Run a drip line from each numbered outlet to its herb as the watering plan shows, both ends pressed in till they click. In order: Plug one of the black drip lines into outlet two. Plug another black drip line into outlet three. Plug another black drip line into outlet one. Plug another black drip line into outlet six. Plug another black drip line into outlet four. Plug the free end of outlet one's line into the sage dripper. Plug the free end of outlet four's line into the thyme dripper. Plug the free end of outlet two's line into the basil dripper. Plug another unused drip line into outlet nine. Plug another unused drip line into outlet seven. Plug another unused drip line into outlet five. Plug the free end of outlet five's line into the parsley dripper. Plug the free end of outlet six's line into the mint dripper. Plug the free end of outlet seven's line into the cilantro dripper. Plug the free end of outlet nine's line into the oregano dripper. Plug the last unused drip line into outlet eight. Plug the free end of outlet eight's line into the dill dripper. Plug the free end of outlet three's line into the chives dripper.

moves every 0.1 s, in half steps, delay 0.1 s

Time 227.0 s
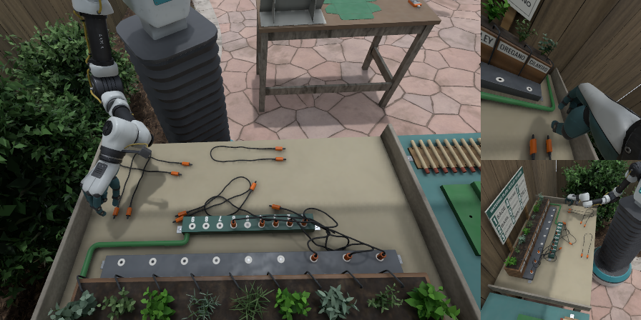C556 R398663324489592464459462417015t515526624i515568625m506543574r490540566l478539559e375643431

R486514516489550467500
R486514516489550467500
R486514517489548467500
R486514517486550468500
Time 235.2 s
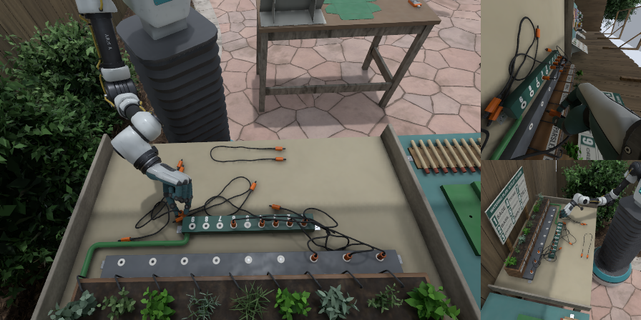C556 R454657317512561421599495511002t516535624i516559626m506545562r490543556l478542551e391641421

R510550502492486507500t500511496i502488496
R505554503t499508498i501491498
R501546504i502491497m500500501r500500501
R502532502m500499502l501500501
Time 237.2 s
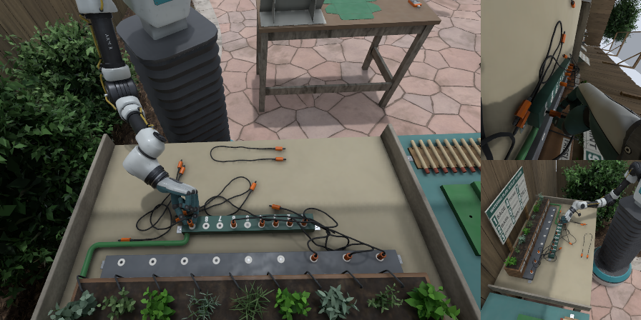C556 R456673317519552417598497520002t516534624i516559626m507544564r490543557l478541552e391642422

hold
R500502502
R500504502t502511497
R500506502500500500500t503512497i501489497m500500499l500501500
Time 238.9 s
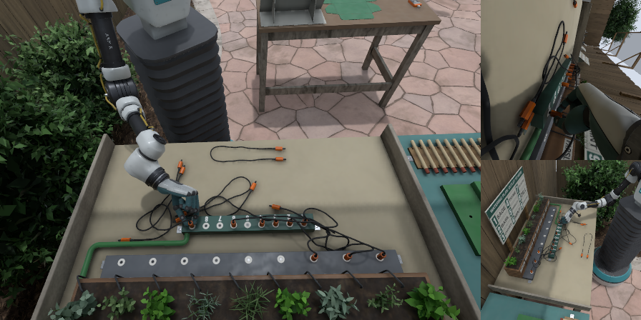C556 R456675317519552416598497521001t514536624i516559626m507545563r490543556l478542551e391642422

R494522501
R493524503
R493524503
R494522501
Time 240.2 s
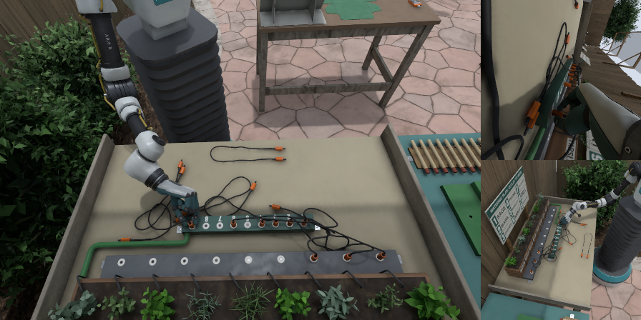C556 R455677317519553417598497521005t514535624i515564626m507545563r490543556l478542551e390642423

R493476543t501493501i500505499m500499504l500499503
R491466553i501500500m500499507r500497504l501498504
R488446555498500498500i500498501m500500506r500499505l501498503
R489426553500500498500i500498500m500500506r500499505
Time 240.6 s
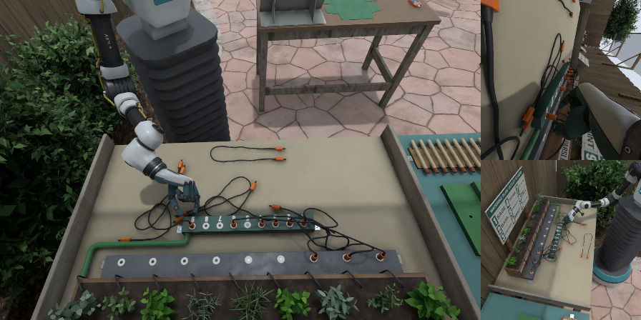C556 R453672325519552417598497520016t515526624i515570625m507543570r490540561l478539556e386644429

R485424552508500502500m500500502
R481436551520502504500m500500502l500500501
R479466542527502506500
R481492533529504506500l500501501
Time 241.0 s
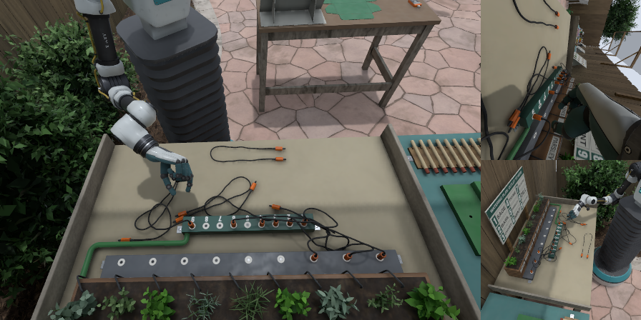C556 R449659336518559421598496520015t515526625i515568625m507543574r490540565l479538558e380644434

R485508523527504506500
R490506518520504504500l500501501
R496502509512502502500
hold
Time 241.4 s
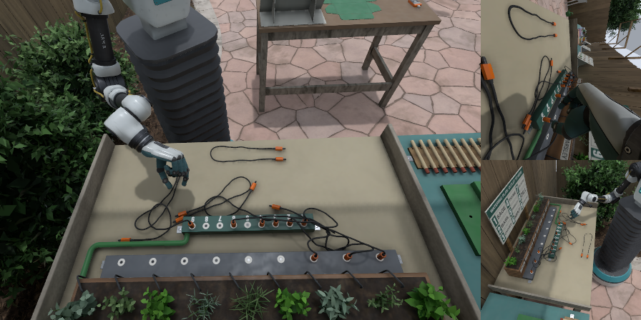C556 R446660341514572432599497517015t515526625i515568625m507543574r490540566l478539559e376643433

hold
R502498502
hold
B502503497
B507512490
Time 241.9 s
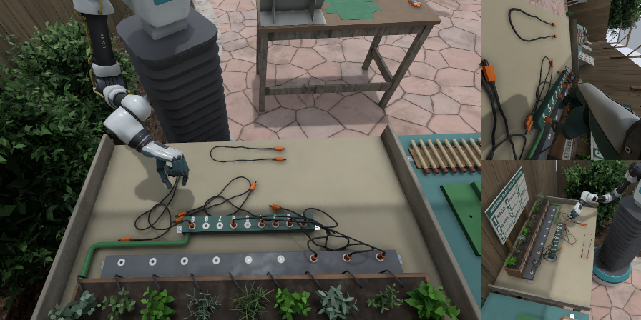C556 R446660341513572432599497516015t515526625i515568625m507543574r490540566l478539559e376643433

B514524480
B521535470
B526544463
B530550458
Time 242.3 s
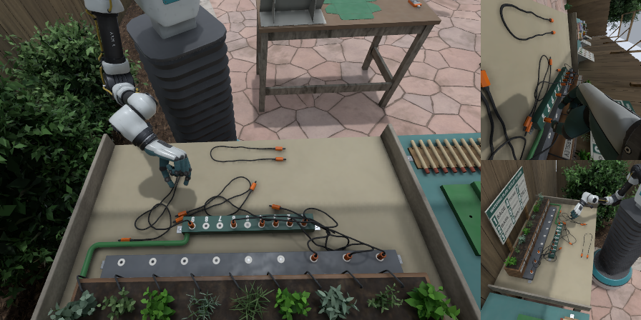C556 R449660341509572432599497510015t515526625i515568625m507543574r490540566l478539559e386644437

B532552455
B531550457
B527545461
B523538467
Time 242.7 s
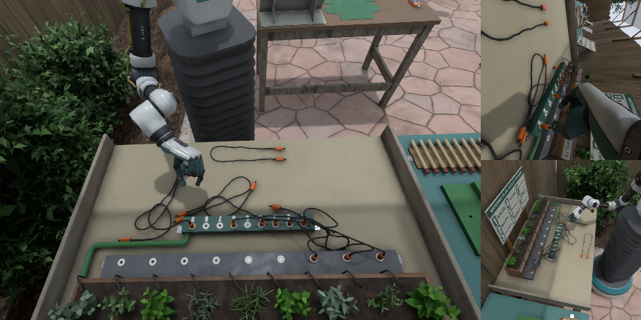C556 R457660341500572431600497497015t515526625i515568625m507543574r490540566l478539559e404643444

R496498501 B516527477
B509515487
hold
hold
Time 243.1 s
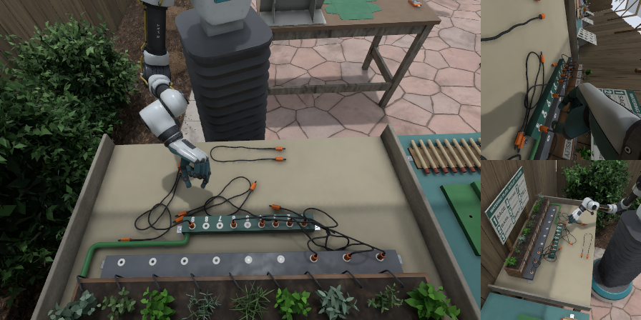C556 R461660340495572431600497491015t515526625i515568625m507543574r490540566l478539559e415643446

hold
hold
hold
hold
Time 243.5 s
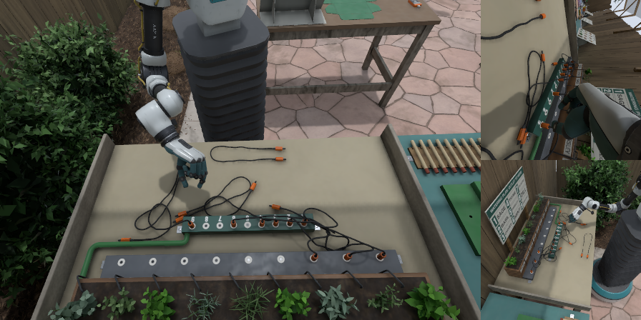C556 R459660340496572431600497491015t515526625i515568625m507543574r490540566l478539559e415643446

hold
hold
hold
hold
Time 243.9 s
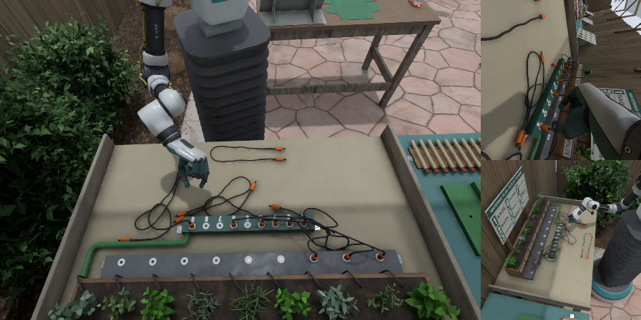C556 R459660340496572431600497491015t515526625i515568625m507543574r490540566l478539559e416643446

hold
R504480501
R504464501
R497460505511500498500
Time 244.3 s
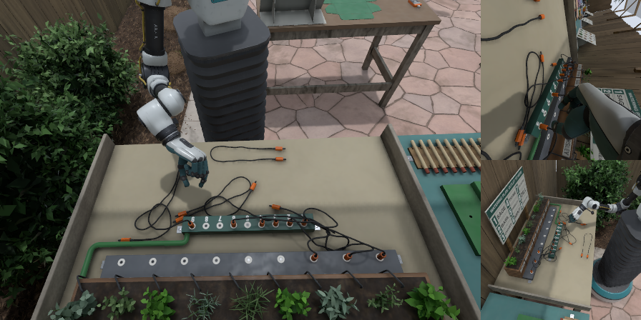C556 R459658340496572431600497491015t515526625i515568625m507543574r490540566l478539559e415643446

R489472512524502495500
R484490517536502493500
R481510523547504492500
R476522528555506491500
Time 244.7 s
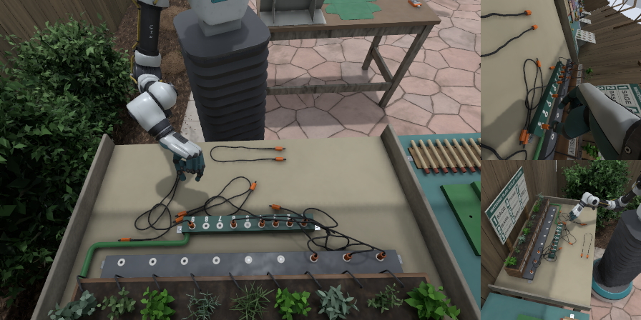C556 R457655343498584445599496489015t515526625i515568625m507543574r490540566l478539559e410640441

R475524530557506492500
R473528533559506492500
R473528533559508490500
R470528535559510490500
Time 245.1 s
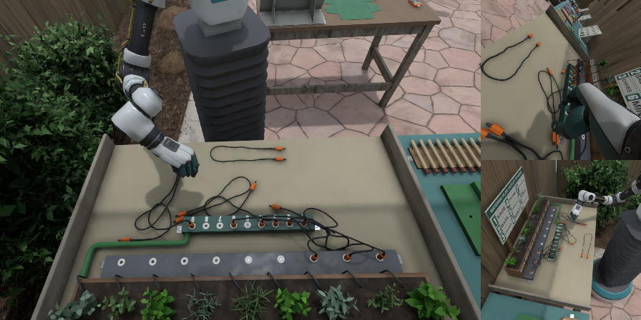C556 R451662350501598482598496483015t515526625i515568625m507543574r490540566l478539559e402634434

R470528535557510490500
R470530537557510490500
R470528537555510489500
R472528537553512489500
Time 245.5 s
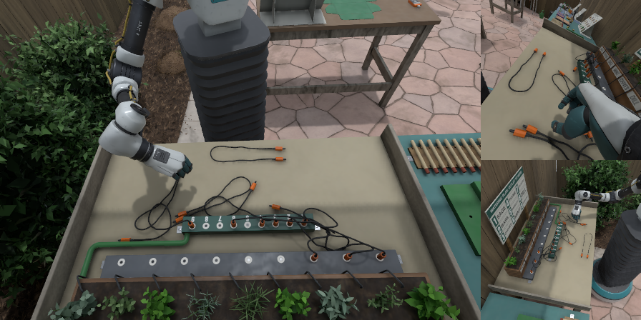C556 R445668359508597522597498474015t515526625i515568625m507543574r490540566l478539559e398629429

R474528533547510490500
R480534526537508491500
R488538518524506495500
R494536511513504499500
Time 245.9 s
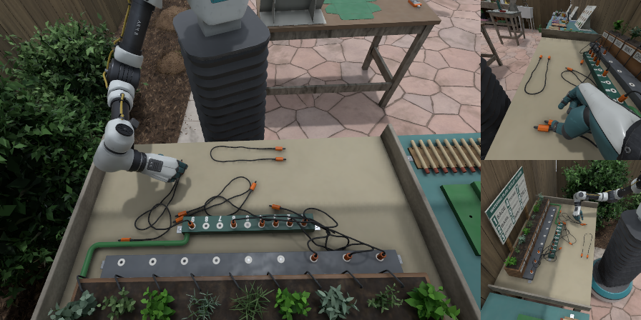C556 R440675366517586549595500468015t515526625i515568625m507543574r490540566l478539559e397628426

R499526504
R502514502
hold
hold
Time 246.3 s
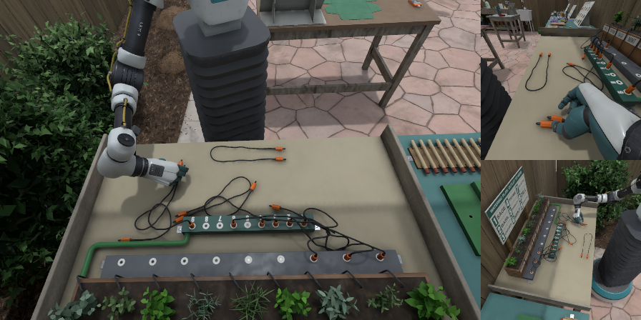C556 R440680366518584552594501467015t515526625i515568625m507543574r490540566l478539559e400629425

hold
R504500499500496500500t500504500i500496500
R507502497500494500500
R511504498500492500500
R511506498500490500500t500504499i500498499m499500500
